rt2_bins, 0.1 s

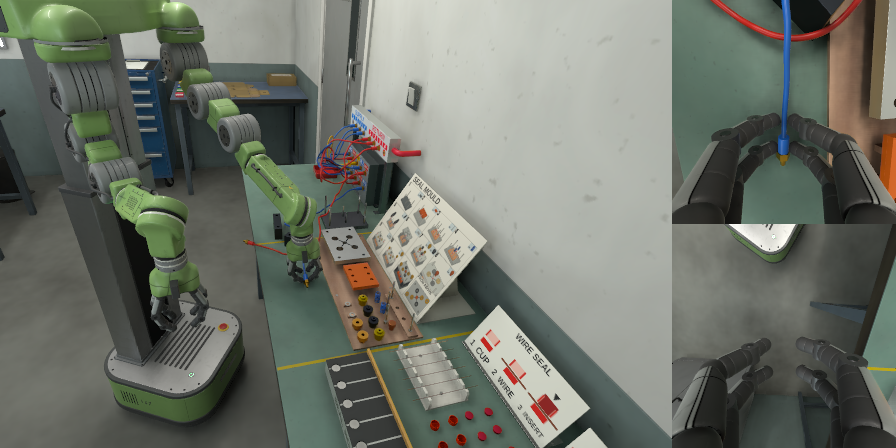R 405 -422 122, 0 0 -100, 82 57 0, 27, tips 18 -21 147, 18 21 146, -18 22 146, -18 -21 146. L 574 -74 21, 1 21 -98, 90 42 10, 8, tips 18 11 147, 18 -12 147, -18 -14 147, -18 14 147. Base. Camera 837 -938 756, -17 83 -52, 97 24 6

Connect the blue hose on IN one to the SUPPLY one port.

0 128 128 128 128 128 128 202 128 128 128 128 128 128 128 128 128 128 128 128 128 128 128 128 128 128 255 128 127 128 128 129 128 128 127 128 128 128 128 128 128 128
